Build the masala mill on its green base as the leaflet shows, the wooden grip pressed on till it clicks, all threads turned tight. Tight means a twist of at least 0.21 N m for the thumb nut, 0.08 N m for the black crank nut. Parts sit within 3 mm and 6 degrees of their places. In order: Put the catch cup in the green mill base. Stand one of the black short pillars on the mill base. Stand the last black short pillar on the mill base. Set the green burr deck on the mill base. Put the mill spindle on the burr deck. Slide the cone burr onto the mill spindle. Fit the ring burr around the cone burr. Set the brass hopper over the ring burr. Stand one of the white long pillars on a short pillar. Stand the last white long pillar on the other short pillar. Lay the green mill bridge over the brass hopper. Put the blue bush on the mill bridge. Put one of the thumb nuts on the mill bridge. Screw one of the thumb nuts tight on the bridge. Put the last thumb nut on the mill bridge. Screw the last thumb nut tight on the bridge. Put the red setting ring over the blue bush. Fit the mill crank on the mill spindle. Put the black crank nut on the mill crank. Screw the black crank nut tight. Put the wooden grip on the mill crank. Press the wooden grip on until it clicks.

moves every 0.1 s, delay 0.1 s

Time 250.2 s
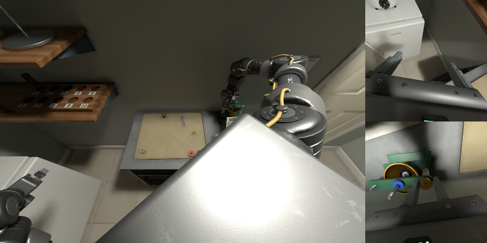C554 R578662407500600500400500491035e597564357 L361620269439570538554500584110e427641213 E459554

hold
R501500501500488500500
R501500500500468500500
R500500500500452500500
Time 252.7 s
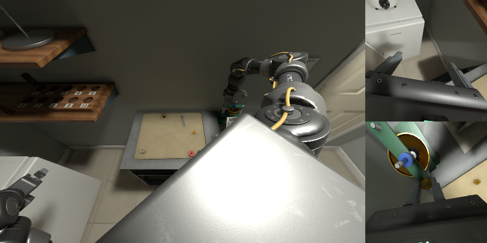C554 R578662407500600500439500421025e597562357 L361620269439569538554500584110e427641213 E459554

R500500500500541500500
R500500500500523500500
hold
R500500500500501500500
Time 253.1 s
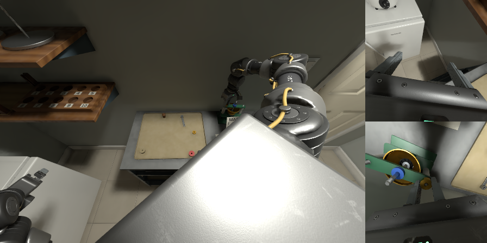C554 R578662407500600500414500448025e597563357 L361620269439570538554500584110e427641213 E459554

hold
R500500500500503500500
R500500500500520500500
R500500500500538500500
R500500500500549500500
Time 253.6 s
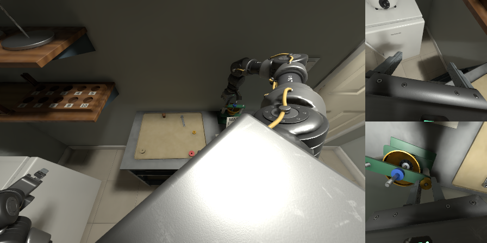C554 R578662407500600500407500463025e597564357 L361620269439570538554500584110e427641213 E459554

R499499500500551500500
R499499500500552500500
R499499500500549500500
R500499500500532500500
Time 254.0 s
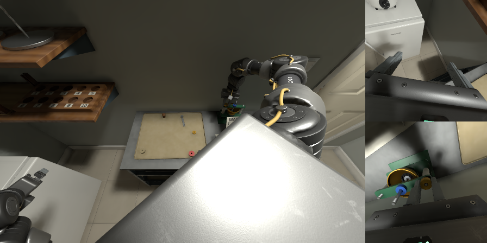C554 R578662407500600500405500532025e597565356 L361620269439570538554500584110e427641213 E459554

R500499500500514500500
hold
hold
R500499500500500500510
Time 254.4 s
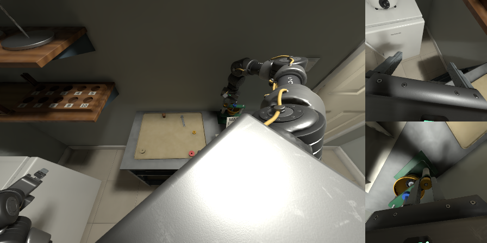C554 R578662407500600500413500550025e598565356 L361620269439570538554500584110e427641213 E459554

hold
hold
hold
R500500499500496500500
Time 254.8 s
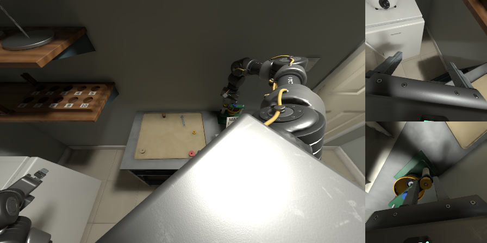C554 R578662407500600500413500550035e598565356 L361620269439570538554500584110e427641213 E459554

R500500499500479500500
R500500499500460500500
R499500500500448500500
R499500500500445500500e498495503
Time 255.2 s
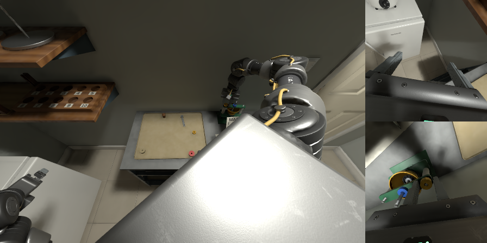C554 R578662407500600500400500508035e598565356 L361620269439570538554500584110e427641213 E459554

R499500500500444500500
R500499500500445500500
R501500500500445500500
R501500500500449500500
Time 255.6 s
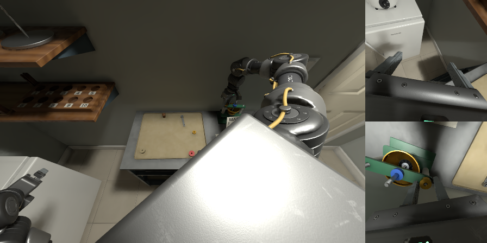C554 R578662407500600500423500436035e597563357 L361619269439570538554500584110e427640213 E459554

R500500500500466500500
hold
hold
R500500500500500499480
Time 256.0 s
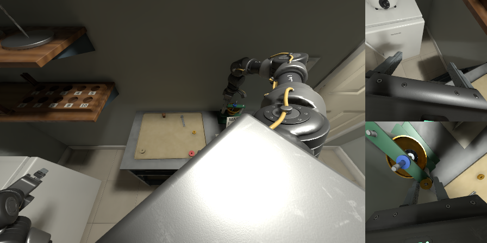C554 R578662407500600500445500416035e597563357 L361619269439570538554500584110e427640213 E459554

hold
R500500499500500500500
hold
R500499499500503500500
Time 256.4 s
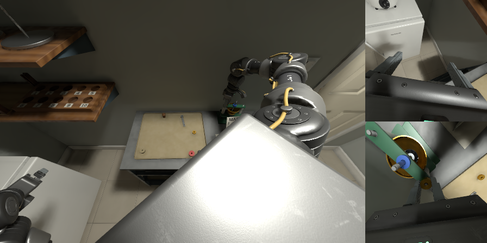C554 R578662407500600500445500416025e597563357 L361619269439570538554500584110e427640213 E459554

R500499499500520500500
R500499499500538500500
R500499499500549500500
R500499499500551500500
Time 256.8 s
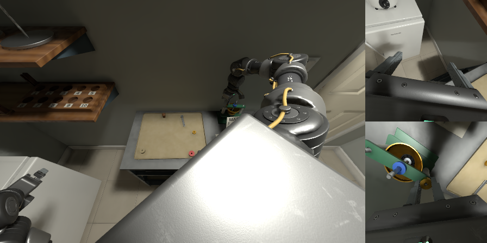C554 R578662407500600500416500446025e597563357 L361619269439570538554500584110e427640213 E459554

R500499499500552500500
R500499499500549500500e500499500
R500499499500533500500
hold
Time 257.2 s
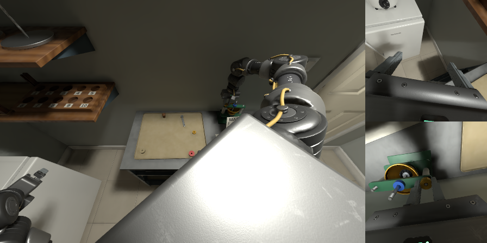C554 R578662407500600500400500507025e597564357 L361620269439570538554500584110e427641213 E459554

hold
hold
R499499499500500500510
hold
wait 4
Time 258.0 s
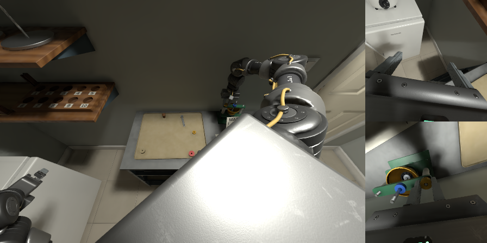C554 R578662407500600500400500508025e597564357 L361620269439570538554500584110e427641213 E459554

hold
hold
R501500500500496500500
R501500500500479500500
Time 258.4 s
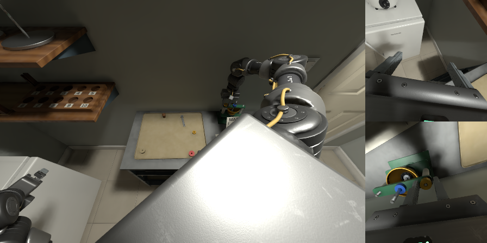C554 R578662407500600500400500506035e597564357 L361620269439570538554500584110e427641213 E459554

R500500500500460500500
R499500500500448500500
R499500500500445500500
R500500500500445500500
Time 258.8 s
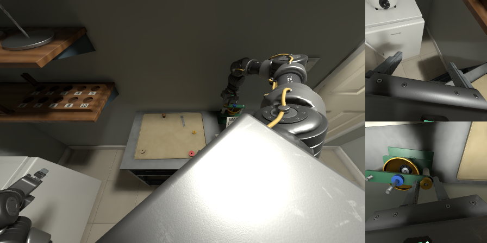C554 R578662407500600500411500455035e597564357 L361620269439570538554500584110e427641213 E459554

R500499500500445500500
R500500500500445500500
R500500500500448500500
R500500500500466500500
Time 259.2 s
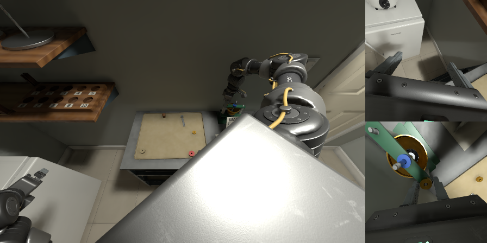C554 R578662407500600500473500404035e597563357 L361620269439570538554500584110e427641213 E459554

R500499500500484500500
hold
R500500500500500500480
hold
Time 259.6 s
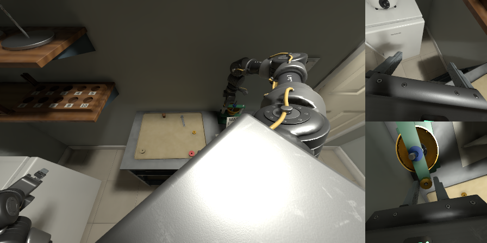C554 R578662407500600500487500401035e597563357 L361620269439570538554500584110e427641213 E459554

hold
hold
R500499500500503500500
R500499500500520500500
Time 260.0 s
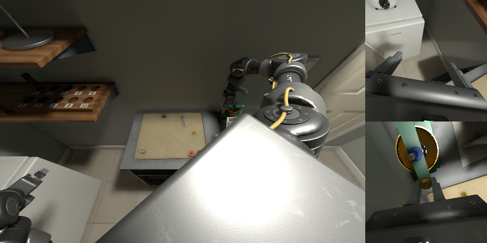C554 R578662407500600500487500401025e597563357 L361620269439570538554500584110e427641213 E459554

R500499500501538500500
R500499500500549500500e500498500
R500499500500552500500
R500499499500552500500
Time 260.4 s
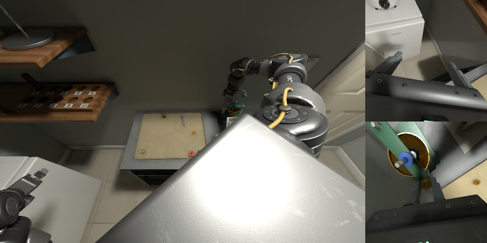C554 R578662407500600500440500420025e597563357 L361620269439570538554500584110e427641213 E459554

R500499499500549500500
R500499499500532500500
R500499499500515500500
hold
